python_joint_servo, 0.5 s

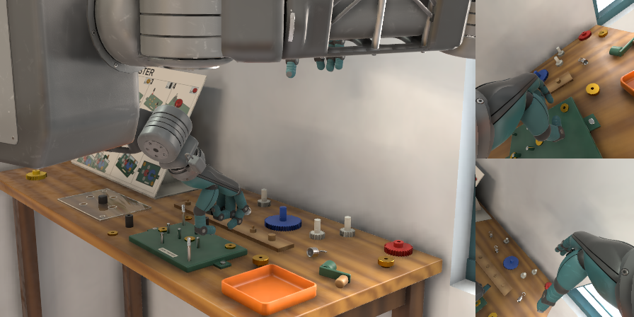R joints 88 47 -74 120 -119 91 -111, 514 -130 1134, 0 0 -100, 100 0 0, 96, tips 15 -12 123, 21 106 124, 4 106 125, -13 107 122. L joints 48 30 -84 114 16 -77 71, 433 -3 837, 0 0 -100, -97 25 0, 17, tips 17 -24 107, 17 -69 108, 6 -44 74, -10 -40 67. Torso joints 371. Base. Camera -546 -700 1278, 80 54 -24, 56 -83 -1
right.servo_j([1.541, 0.814, -1.295, 2.091, -2.077, 1.589, -1.934])
right.gripper.move(0.096)
right.move_thumb(0.015, -0.012, 0.123)
right.move_index(0.021, 0.106, 0.124)
right.move_middle(0.004, 0.106, 0.125)
right.move_ring(-0.013, 0.107, 0.122)
left.servo_j([0.839, 0.519, -1.462, 1.992, 0.280, -1.348, 1.243])
left.gripper.move(0.017)
left.move_thumb(0.017, -0.024, 0.107)
left.move_index(0.017, -0.069, 0.108)
left.move_middle(0.006, -0.044, 0.074)
left.move_ring(-0.010, -0.040, 0.067)
torso.move(0.371)
base.move(0.000, 0.000, 0.000)

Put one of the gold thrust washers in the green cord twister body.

right.servo_j([1.541, 0.814, -1.295, 2.091, -2.076, 1.589, -1.934])
left.servo_j([0.844, 0.506, -1.466, 1.952, 0.287, -1.290, 1.205])
left.move_thumb(0.017, -0.024, 0.106)
left.move_index(0.017, -0.070, 0.108)
left.move_middle(0.006, -0.044, 0.075)
